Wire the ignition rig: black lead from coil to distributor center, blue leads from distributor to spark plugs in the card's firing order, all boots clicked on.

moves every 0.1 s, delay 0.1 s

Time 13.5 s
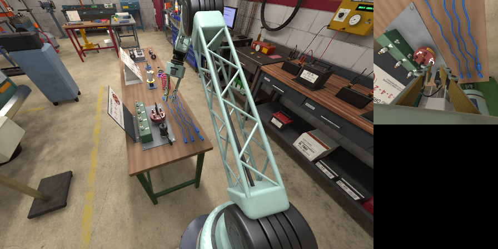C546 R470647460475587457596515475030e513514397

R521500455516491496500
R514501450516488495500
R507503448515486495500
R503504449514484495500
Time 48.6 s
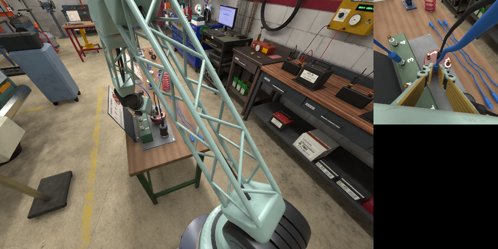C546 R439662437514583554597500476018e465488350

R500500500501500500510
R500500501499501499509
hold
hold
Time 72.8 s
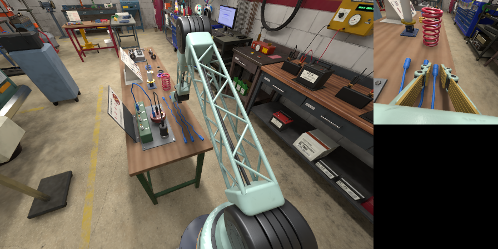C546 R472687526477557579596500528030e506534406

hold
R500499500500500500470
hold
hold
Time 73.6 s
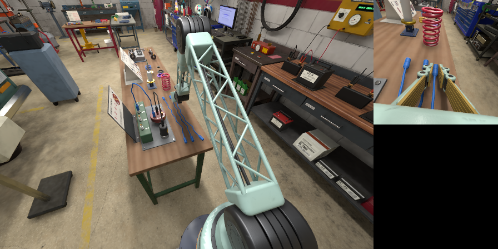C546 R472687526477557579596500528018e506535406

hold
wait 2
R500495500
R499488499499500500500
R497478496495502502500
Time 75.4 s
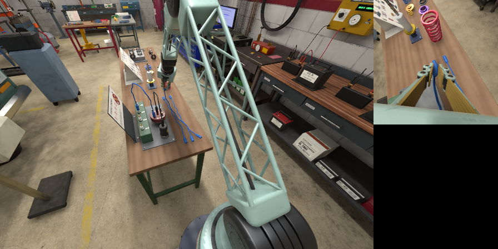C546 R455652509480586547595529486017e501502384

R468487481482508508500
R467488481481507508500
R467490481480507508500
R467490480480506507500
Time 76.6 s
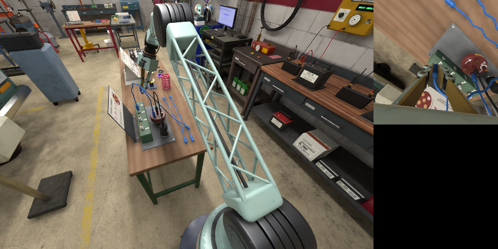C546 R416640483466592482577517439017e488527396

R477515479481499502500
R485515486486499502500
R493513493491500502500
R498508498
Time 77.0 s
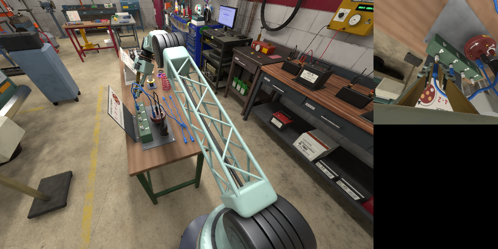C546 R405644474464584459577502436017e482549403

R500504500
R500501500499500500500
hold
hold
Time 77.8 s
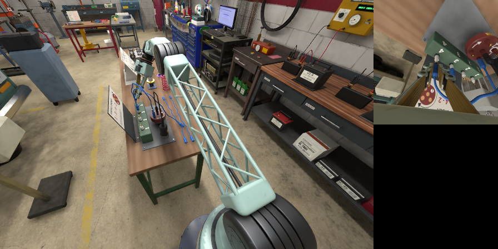C546 R405648473463581455577500437017e482556405

R500511500
R500513501
R499513500
R500513500
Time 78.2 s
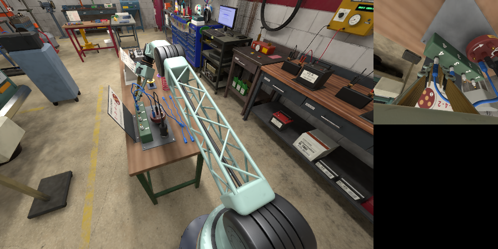C546 R405652473463581454578500437017e482558406

R499516499
R499521499
R499524499
R499523499502500498500
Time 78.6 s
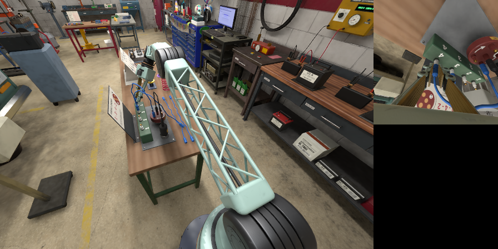C545 R405654474462580454578500437017e482561407

R499518499
R499511499502500498507
R499504499
R499498499
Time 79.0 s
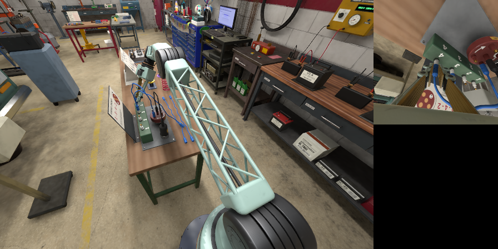C546 R405654474462580454578501437017e482560407

R499497500
hold
R500497500
hold
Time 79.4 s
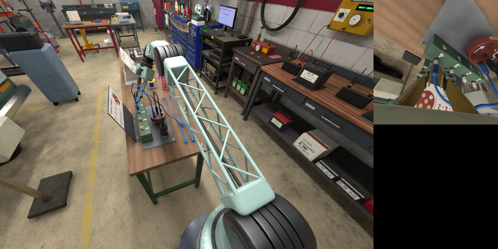C546 R405654473464582455578500437018e481557405

hold
hold
R500497500499500500510
hold
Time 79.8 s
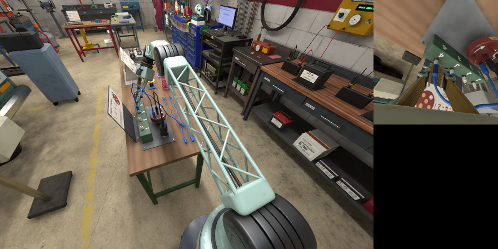C546 R405654473464582455578500437018e482557405

hold
hold
R502498502
R505492505
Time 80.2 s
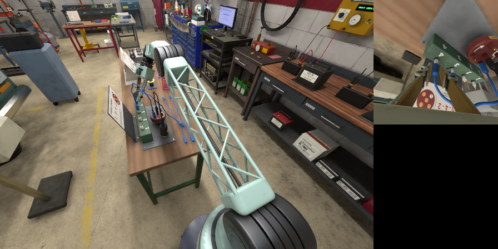C546 R405653473464582455578500437028e481558406

R512483510501502499500
R521473515503505496500
R533467518504509493500
R543470518504512490500
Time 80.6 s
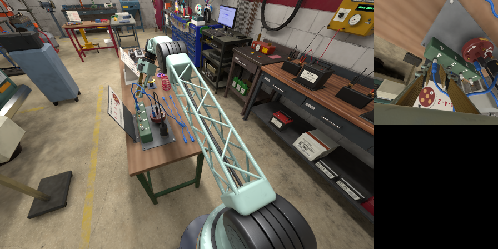C546 R411645478464584458575499433028e484555406

R552480512502514488503
R556489504501514486500
R558499495500514485500
R558507489499513485500
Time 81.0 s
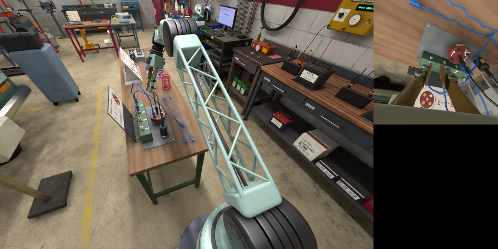C546 R432638482471590467559490420031e494536402

R556512483498512484500
R555516480498511484500
R552519477498510484500
R550522475498509484500
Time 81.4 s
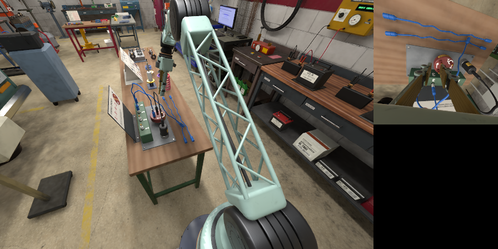C546 R455643475482593469540478411031e502521398

R547525472498508484500
R546526470498507484500
R544528469498507485500
R541531468498506485500
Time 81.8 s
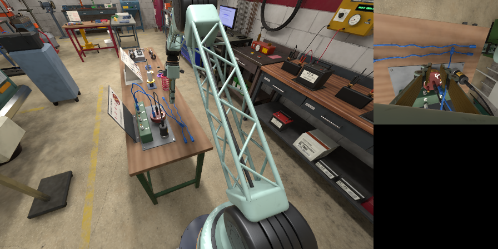C546 R474653464495595468524470408031e506513394

R538532466498505485500
R536533465498505486500
R532535465498504487500
R527535466498502488500
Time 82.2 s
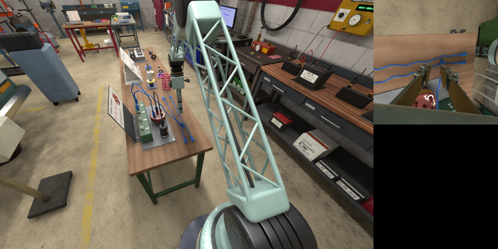C546 R488664452507594466511465407031e507510393

R517531472498501490500
R506523481
R499514490499499497500
R498506496
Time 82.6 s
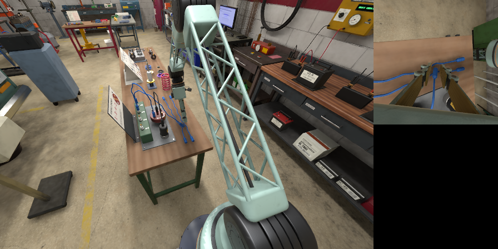C546 R496677440518592464504463407031e505513394

hold
hold
hold
R497503498500501499500
R494506497
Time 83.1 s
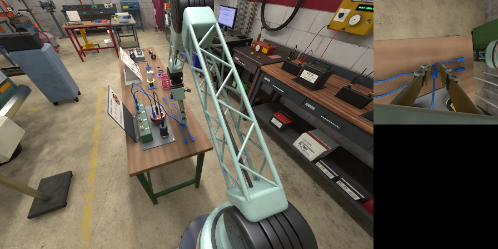C546 R496678439519591463504462408031e503514394

R489510496499500499500
R488512495
R489510496
R494505497
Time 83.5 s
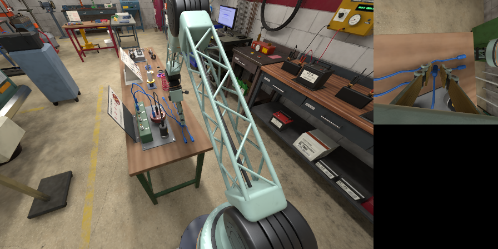C546 R492682438520591462503461408031e500517395

R497502499
hold
R500500500
R500499500500501500469
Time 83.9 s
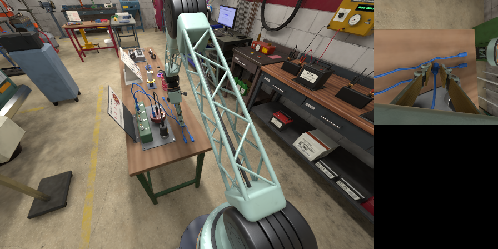C546 R490683437520591463503461408031e499518395

hold
R500500500500500500500
hold
hold
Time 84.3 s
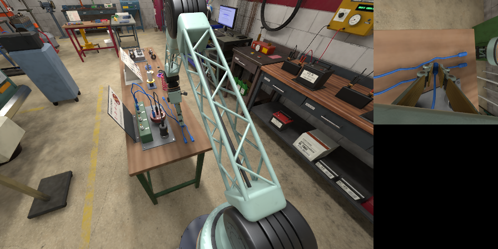C546 R490683437520591462503461408019e499518395

hold
hold
hold
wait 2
R500495501
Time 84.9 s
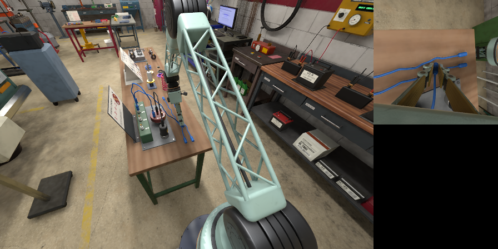C546 R490683437520591462503461408018e499518395

R500487502500499501500
R499476506499495504500
R498468510498491507500
R496463516497488510500
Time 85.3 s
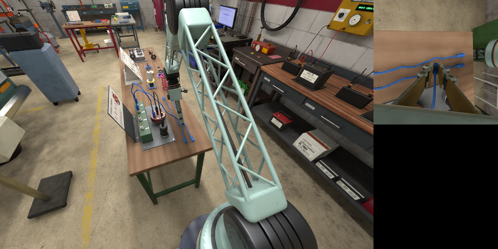C546 R490678438519591463506461408018e500515393

R495462520496486512500
R491464524496484513500
R486468526496484513500
R478473526496484512500
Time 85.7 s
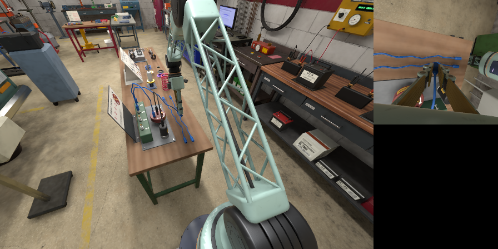C546 R487661447511592462534461415018e504509391

R472478526496484512500
R467484524496484513500
R464488523496485513500
R462491522496485513500
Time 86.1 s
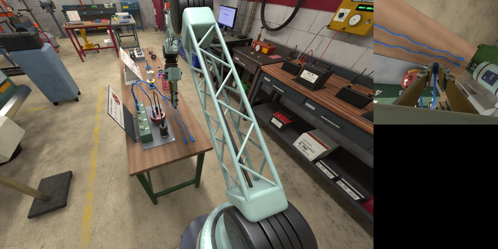C546 R476652457505591459559464427018e503514394

R459493521496485514500
R459495519496484514500
R458496517496485514500
R456497514496485514500
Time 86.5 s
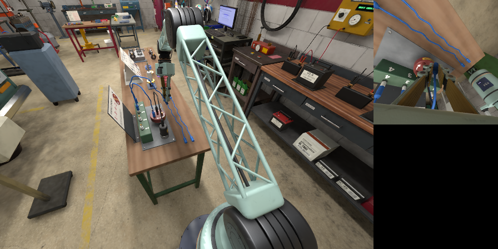C546 R460648466499589454579473445018e497528400

R456499508496485514500
R459502495496485514500
R463505483496485513500
R471510475496486512500
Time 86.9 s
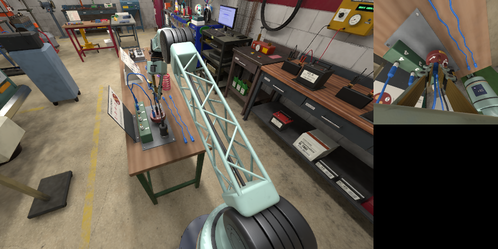C546 R443648467494586449593486466018e490543404

R479513474497488511500
R489514482497491509500
R494511491498495506500
R498507497
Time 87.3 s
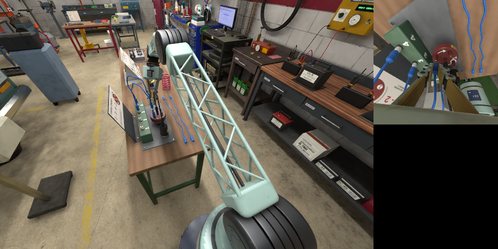C546 R435652459491583445598499482018e486543403

hold
hold
hold
R500504500500499500500
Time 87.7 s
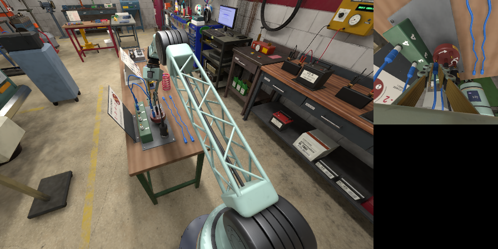C546 R435654458490582444598500482018e486544403

R501508500
R501511499
R500511499
R500511500
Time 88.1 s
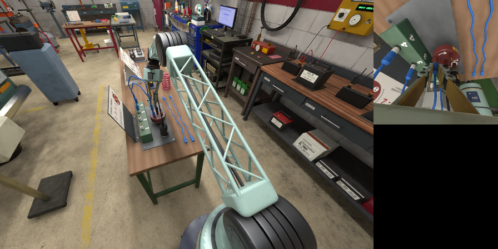C546 R435657458491582443599500483018e485546403

R500513501
R500513499
R500511500
R500514499
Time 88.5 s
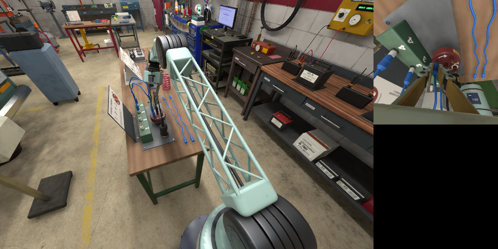C546 R435661458490582443599500483018e485548404

R500518499
R500522499
R500524498
R500519498
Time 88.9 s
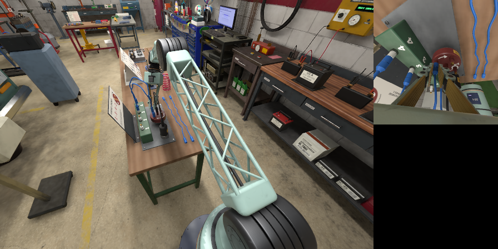C545 R435662459490581442599500483018e485551406

R500511499502500499508
R500504499
R500498499
R500497499
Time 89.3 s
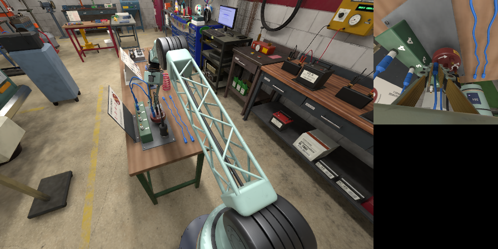C546 R435661458491582443599500483018e485550405

hold
R500497500
hold
hold
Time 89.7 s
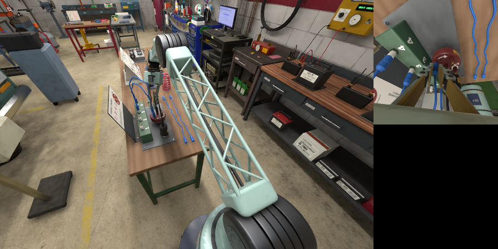C546 R435661458491582444599499483018e485547404

hold
R500498500499500500510
R500498500499500500508
hold
hold
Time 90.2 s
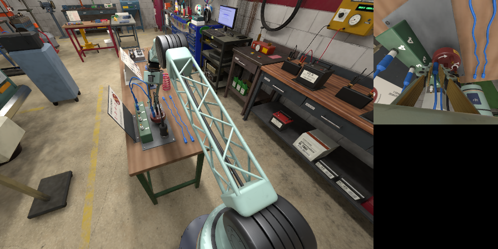C546 R435660458491582444599499483029e485548404

R501498502
R502493505
R505485513
R509476523
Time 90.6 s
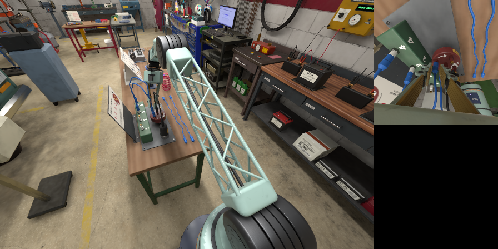C546 R435660458491582443599499483027e485548404

R517471531503499501500
R526470535506497502500
R537474527507496502503
R547482513503495500500
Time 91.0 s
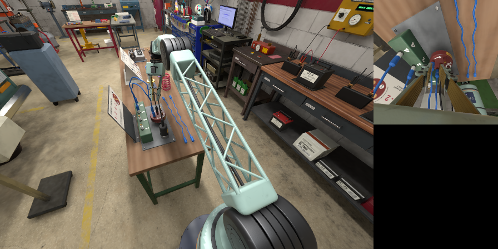C546 R442648470491584447599501485027e490551407

R555489494499495498500
R554497481496494497500
R553501471494493496500
R549504466493491496500
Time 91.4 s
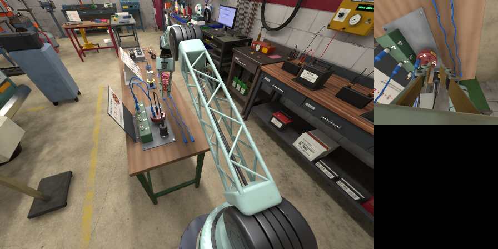C546 R460643471494585448600501490030e500540406

R547507462492491496500
R544510459491490496500
R539513456490490496500
R534516454489489497500
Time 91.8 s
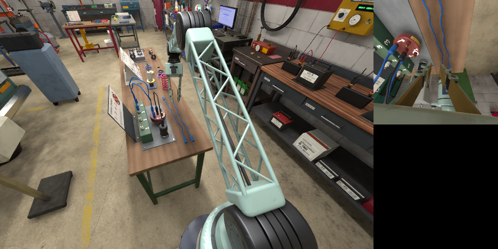C546 R481646455503579439600498503030e506530404

R531519452488488497500
R528522451487488497500
R525525451487488498500
R523526451487487498500
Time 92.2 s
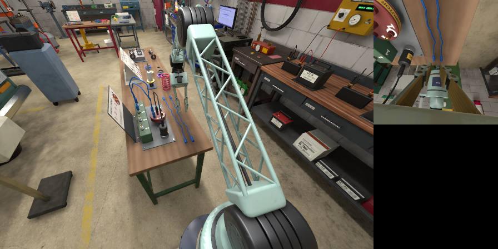C546 R495654436515569429598497518030e507527403

R522530452488489498500
R520533453491493498500
R519534459495496499500
R515536466
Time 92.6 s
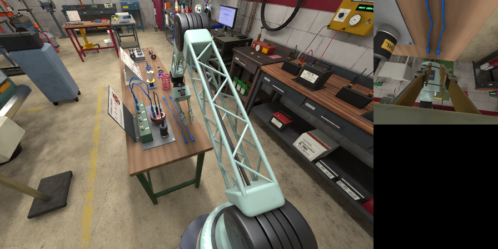C546 R504665417526557422595500531030e504532404

R510533477
R505525487500500500500
R501514496
hold
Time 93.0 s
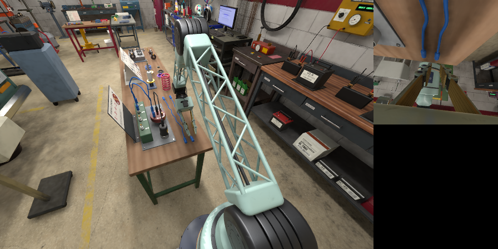C546 R508678406527555421595500532030e504537406

hold
hold
R500504499502499500500
R500509499503498501500
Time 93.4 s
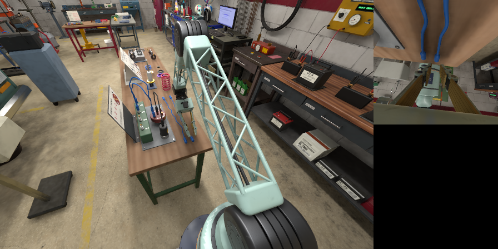C546 R508679406527555421595500532030e504537406

R500514498503498501500
R500517499
R500515499501500500500
R500509500
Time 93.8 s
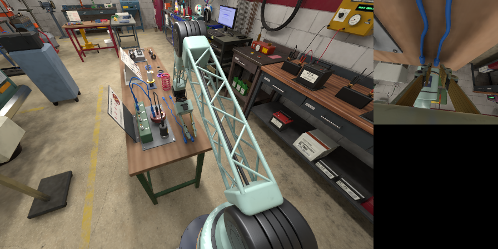C546 R508685406528558423594500535030e503538407

R500503500
hold
hold
R500500500500500500470
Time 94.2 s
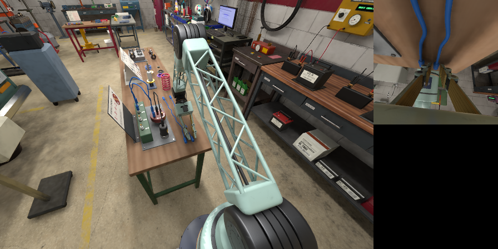C546 R508687406528558423594500534030e503540407

R500500500
hold
hold
hold
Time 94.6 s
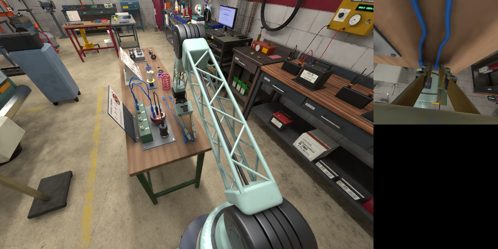C546 R508687406528558423594500534018e503540407

hold
hold
hold
hold
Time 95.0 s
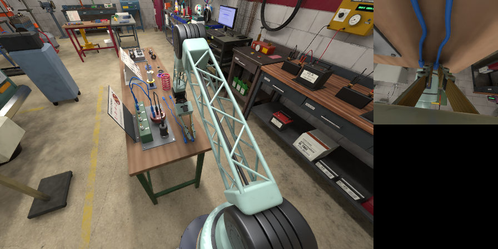C546 R508687406528558423594500534017e503540407

hold
R500494500
R499487500501500501500
R496475499505501503500
R493465497509501505500
